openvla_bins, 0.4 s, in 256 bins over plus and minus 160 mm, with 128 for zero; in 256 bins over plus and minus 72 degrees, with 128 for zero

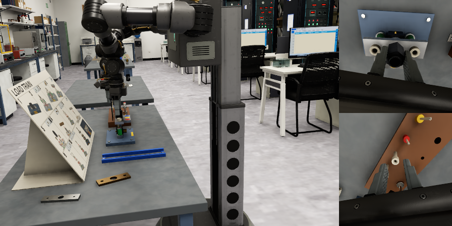R -331 -73 1791, 5 97 25, 58 -23 78, 30. L -239 -6 1456, 3 97 26, 1 -26 97, 30. Base. Camera 1242, -5 -97 -25

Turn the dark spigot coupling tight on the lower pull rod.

128 128 128 128 128 128 70 128 128 128 131 212 150 2 128 128 128
